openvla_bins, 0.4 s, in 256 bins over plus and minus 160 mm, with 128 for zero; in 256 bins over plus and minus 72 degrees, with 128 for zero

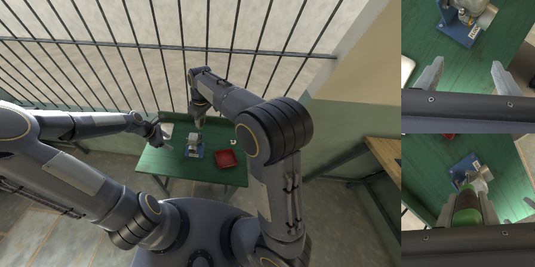R -1 -51 627, 0 62 79, -59 63 -49, 29. L -163 44 690, 47 40 79, 34 74 -58, 70. Base. Head 9 52. Camera 1535, 0 -61 -79

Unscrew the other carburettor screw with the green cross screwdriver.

129 127 129 129 74 60 44 128 128 128 128 128 128 163 128 128 128 128 128
